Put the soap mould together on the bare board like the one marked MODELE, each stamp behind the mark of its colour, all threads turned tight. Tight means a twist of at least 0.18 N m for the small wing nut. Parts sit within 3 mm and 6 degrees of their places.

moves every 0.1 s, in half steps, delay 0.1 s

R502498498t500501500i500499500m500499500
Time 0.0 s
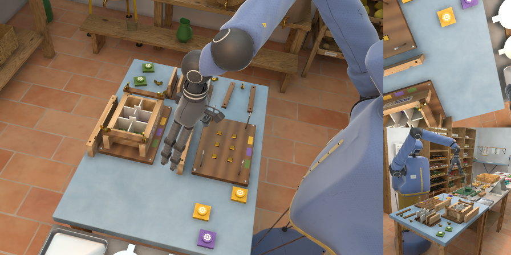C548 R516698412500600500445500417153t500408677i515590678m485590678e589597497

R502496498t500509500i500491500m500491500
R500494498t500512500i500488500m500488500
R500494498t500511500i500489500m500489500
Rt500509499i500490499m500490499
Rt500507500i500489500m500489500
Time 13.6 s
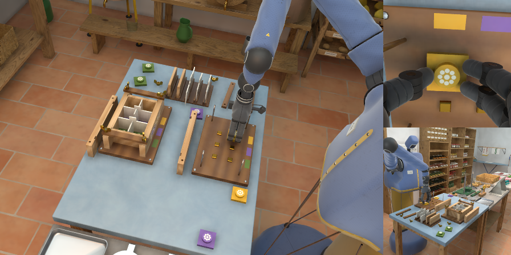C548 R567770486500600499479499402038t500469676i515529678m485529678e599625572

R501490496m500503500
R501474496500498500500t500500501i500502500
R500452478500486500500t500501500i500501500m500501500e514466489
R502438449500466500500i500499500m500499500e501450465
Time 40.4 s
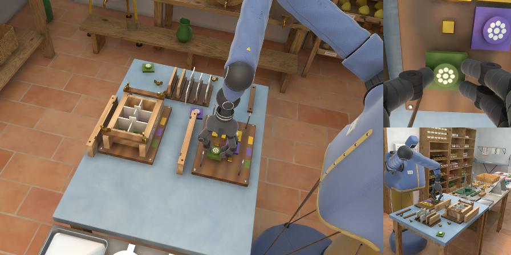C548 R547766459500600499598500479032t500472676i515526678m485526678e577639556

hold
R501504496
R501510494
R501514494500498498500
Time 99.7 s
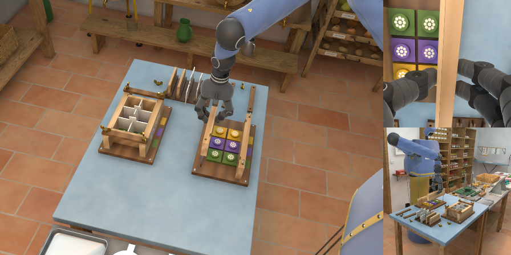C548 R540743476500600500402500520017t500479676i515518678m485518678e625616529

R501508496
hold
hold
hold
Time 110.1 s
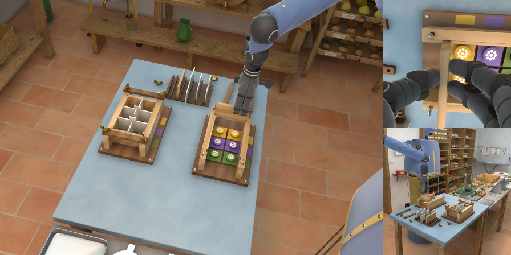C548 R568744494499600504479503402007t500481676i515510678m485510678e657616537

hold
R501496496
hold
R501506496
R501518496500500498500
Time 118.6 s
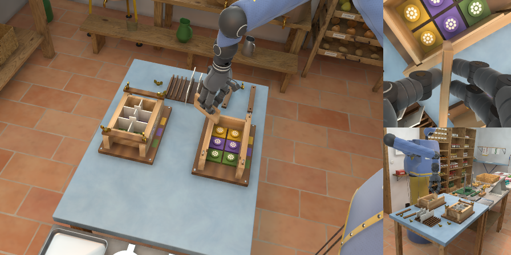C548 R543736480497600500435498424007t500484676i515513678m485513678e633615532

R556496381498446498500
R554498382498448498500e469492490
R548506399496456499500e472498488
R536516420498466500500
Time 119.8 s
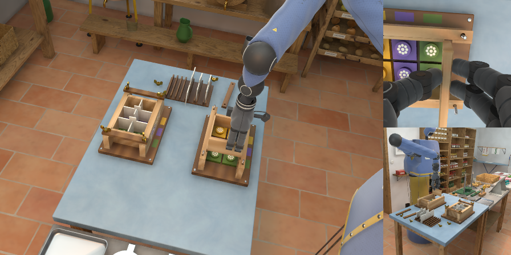C548 R558741448499600498480498402007t500484676i515513678m485513678e622616528

R503504496497502505500
R503508496499500504500
R501512496
R499510496
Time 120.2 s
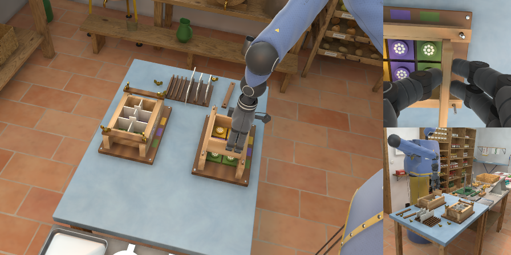C548 R558742448496600497480496402007t500484676i515513678m485513678e624618529

hold
R500500498
hold
hold
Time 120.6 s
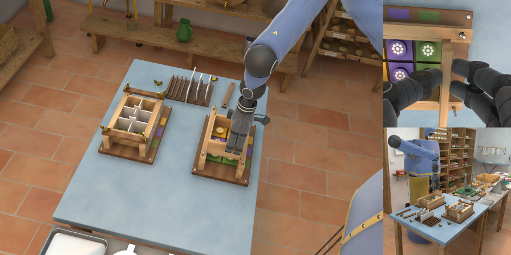C548 R558744448496600497480496402007t500484676i515513678m485513678e624619529

R503508496
R503520496
R501532496e495522503
R501536496e492522500
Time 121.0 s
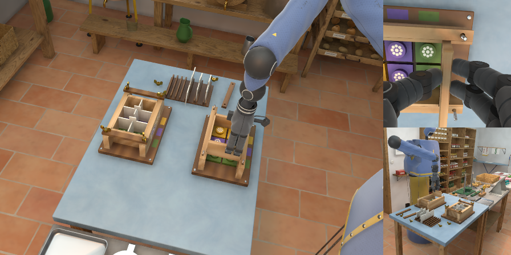C548 R558747448496600497480496402007t500484676i515513678m485513678e622621530

R501540496
R503538496
R500530498
R501522496
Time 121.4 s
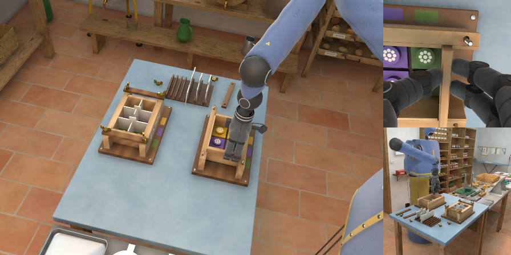C548 R558756448496600497480496402007t500484676i515513678m485513678e620626530

R501516496
R500510498
R500504498
hold
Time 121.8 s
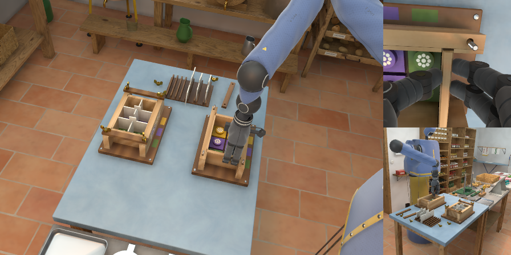C548 R558759448496600497480496402007t500484676i515513678m485513678e620629530

R503498496
hold
hold
hold
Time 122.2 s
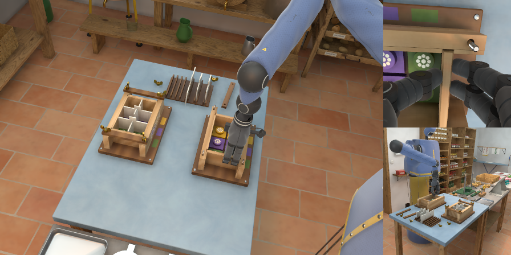C548 R558759448496600497480496402008t500483677i515513678m485513679e620629530

Rt500507498i500494498m500494498
Rt500499500i500499500m500499500
Rt500498500i500502500m500501500
Rt500497500i500503500m500503500
Rt500497500i500504500m500504500
Rt500497500i500504500m500504500
Rt500499500i500504500m500505500
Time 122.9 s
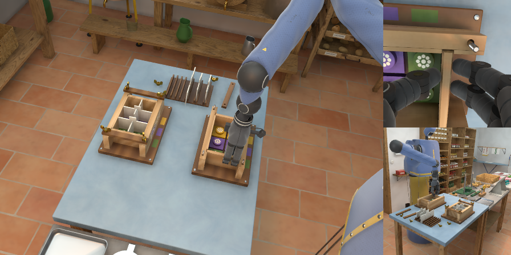C548 R558760448496600497480496402014t500480677i515516678m485516679e620629530

hold
Rm500502499
hold
R500488498t500499500
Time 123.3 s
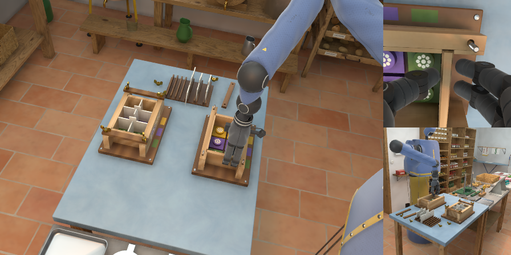C548 R558760448496600497480496402018t500479677i515520678m485520678e620629530

R500470498
R493458515500508500500e522472502
R482452548500522498500
R471458584500538498500
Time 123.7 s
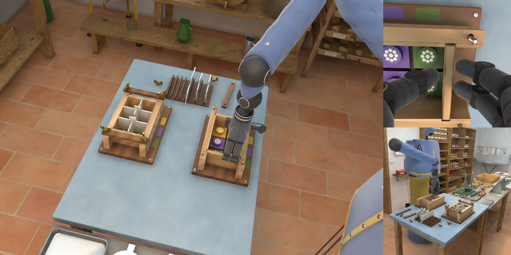C548 R557753452496600497473496404019t500478677i515520678m485520678e624624530

R464470609500548500500
R460482621500554500500e558502518
R458484622500554498500e544500513
R456482622500556498500e538502512
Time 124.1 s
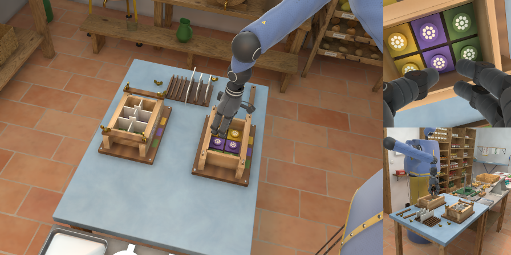C548 R548748477496600498440495420019t500478677i515520678m485520678e636623534

R458482622500556500500e531508508
R458484622502554500500e519508506
R459490622502554500500e509510504
R457496624502556500500e500512502
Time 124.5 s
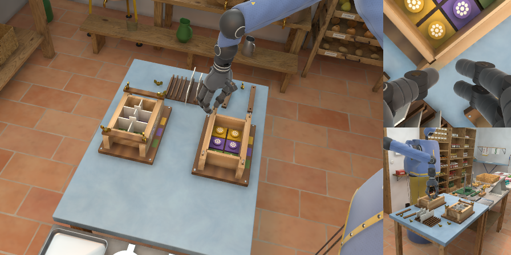C548 R539745503496600498414495450019t500478677i515520678m485520678e641624535

R458502622502556500500e490514500
R458508622502554500500e480518498
R458510622502554500500e470522496
R458514618502552500500e466526495
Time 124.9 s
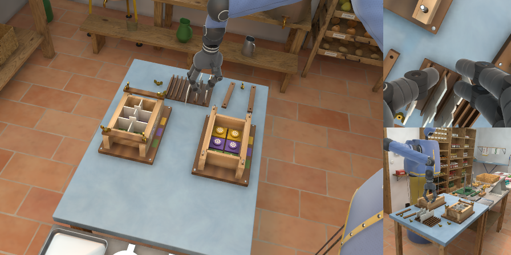C548 R530747530496600499401496488019t500478677i515520678m485520678e637627535

R463512607502548500500e457522491
R470510588502540500500
R478506559504528501500
R488502532504516503500
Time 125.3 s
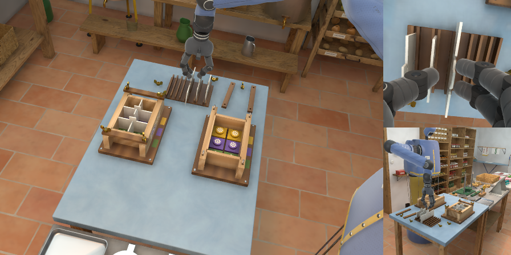C548 R523750550496600500402497518019t500478677i515520678m485520678e630630534

hold
R500498500502502500500
hold
hold
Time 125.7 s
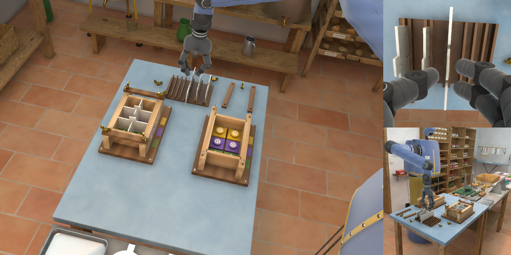C548 R523750551496600501402496520019t500478677i515520678m485520678e630631534

R500514498502500502500t500502500i500498500m500499500
R500530498t500506498i500495498m500496499
R500536498502498502500t500502499i500498499m500499499
R498528498t500507498i500494498m500495499
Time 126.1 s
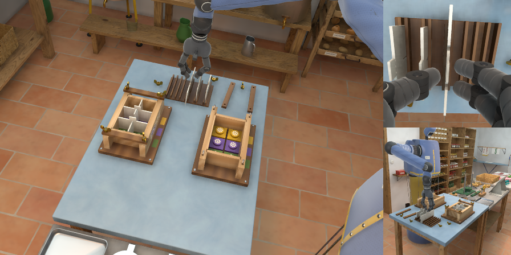C548 R523757551495600501402495519013t500482675i515517677m485518677e630634534

R501514496t500500501i500500501m500500501
Rt500505498i500496499m500496499
Rt500497501i500503501m500501501
Rt500497501
